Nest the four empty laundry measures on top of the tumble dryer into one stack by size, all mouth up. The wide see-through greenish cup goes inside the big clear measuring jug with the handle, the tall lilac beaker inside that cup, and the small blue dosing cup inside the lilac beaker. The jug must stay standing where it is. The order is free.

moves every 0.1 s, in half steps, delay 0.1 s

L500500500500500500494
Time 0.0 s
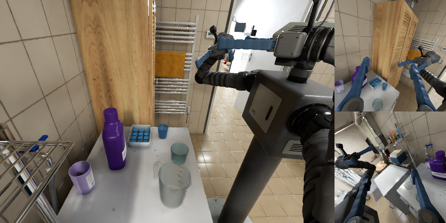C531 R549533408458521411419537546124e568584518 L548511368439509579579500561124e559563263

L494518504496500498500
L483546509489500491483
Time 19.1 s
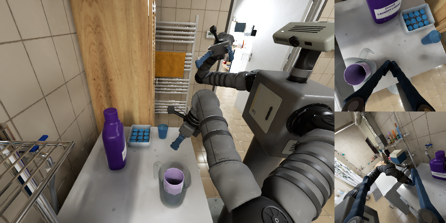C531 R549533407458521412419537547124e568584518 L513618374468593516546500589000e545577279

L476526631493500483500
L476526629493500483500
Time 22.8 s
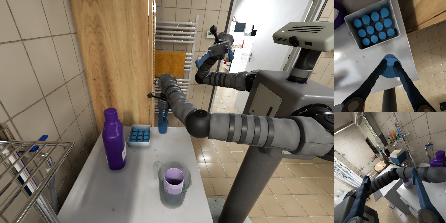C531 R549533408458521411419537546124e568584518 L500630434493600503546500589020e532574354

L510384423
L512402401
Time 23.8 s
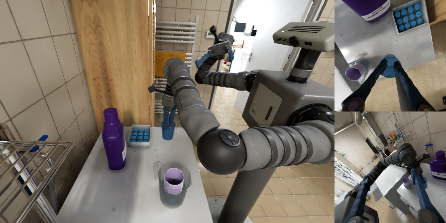C531 R549533408458520411419537546124e568584518 L507604385493600504546500589020e532560308

L517492353
L517492353e564502377
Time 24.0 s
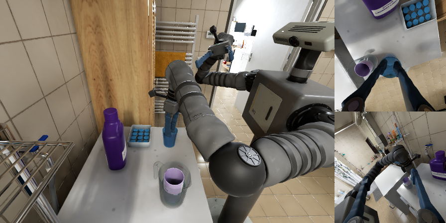C531 R549533408458520411419537546124e568584518 L508603373493600504546500589020e536559296

L517492355
L519494361
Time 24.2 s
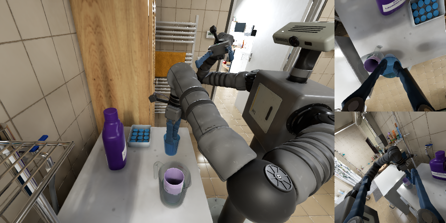C531 R549533408458520411419537546124e568584518 L510603361493600504546500589020e541559285

L515494383
L511496411
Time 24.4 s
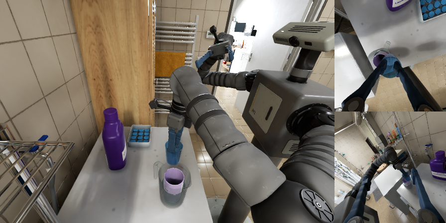C531 R549533407458520411419537546124e568584518 L511602349493600504546500589020e547560276

L506498448
L504500476
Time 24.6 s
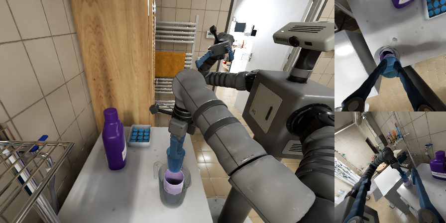C531 R549533407458520411419537546124e568584518 L512602342493600504546500589020e553559269

hold
L500500498
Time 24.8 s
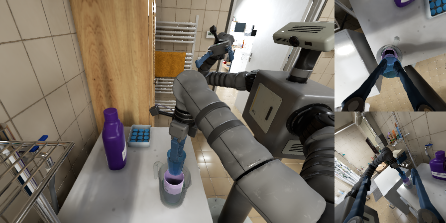C531 R549533407458521411419537546124e568584518 L513602340493600504546500589020e555559267

hold
hold
L500530500
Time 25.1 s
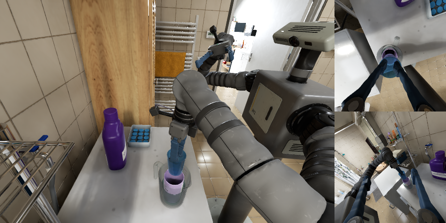C531 R549533407458521411419537546124e568584518 L513602340494600503546500589020e555559267

L500562500
L500598500
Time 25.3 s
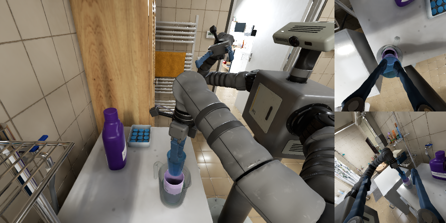C531 R549533408458521411419537546124e568584518 L513604340494600503546500589020e555559267

L500612500
L502610500
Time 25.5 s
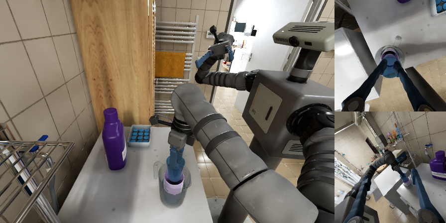C531 R549533408458521411419537546124e568584518 L512612340494600503546500589020e555563266

L502598500
L500574500
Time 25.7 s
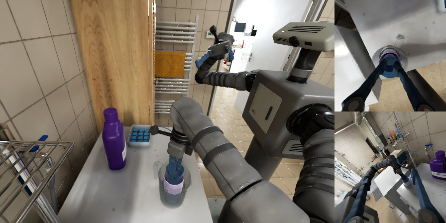C531 R549533408458521411419537546124e568584518 L512622340494600503546500589020e556569266

L500556500
L500540500
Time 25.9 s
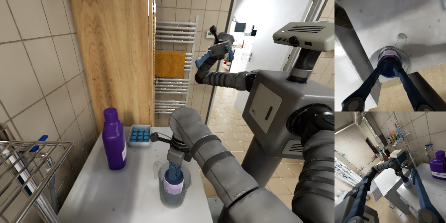C531 R549533408458521411419537546124e568584518 L513627340494600503546500589020e557572265

L502534500
L500522500
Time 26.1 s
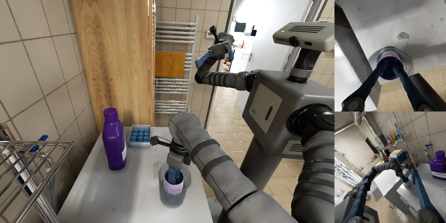C531 R549533408458521411419537546124e568584518 L513631340494600503546500589020e557574265

hold
hold
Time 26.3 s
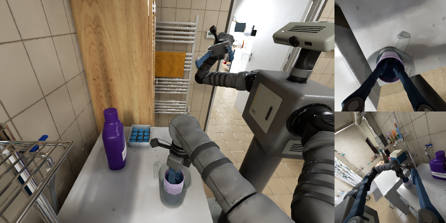C531 R549533408458521411419537546124e568584518 L513633340494600503546500589020e557575265

hold
L500506500
L500514500
